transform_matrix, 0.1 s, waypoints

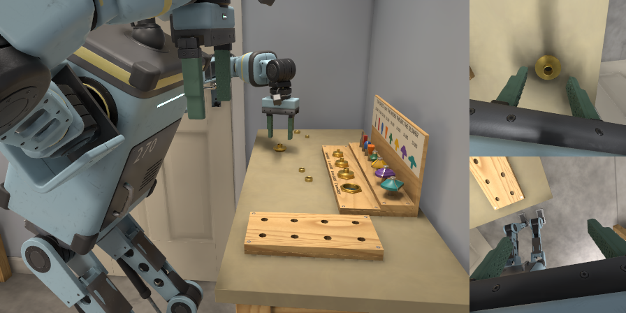R 349 -275 301, 1 -1 -100, 0 -100 1, 110. L 351 406 55, 0 0 -100, -98 22 0, 57. Base. Camera 509 -751 396, -25 91 -33, 97 25 -4
right matrix: 1.000 0.001 0.007 0.349 0.001 -1.000 -0.005 -0.275 0.007 0.005 -1.000 0.301; gripper: 0.110
left matrix: -0.221 -0.975 -0.003 0.351 -0.975 0.221 -0.001 0.406 0.002 0.002 -1.000 0.055; gripper: 0.057
base: 0.000 0.000 0.000

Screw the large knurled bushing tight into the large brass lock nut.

right matrix: 1.000 0.000 0.000 0.348 0.000 -1.000 0.000 -0.274 0.000 0.000 -1.000 0.301
left matrix: -0.169 -0.986 -0.003 0.351 -0.986 0.169 -0.001 0.406 0.002 0.002 -1.000 0.051
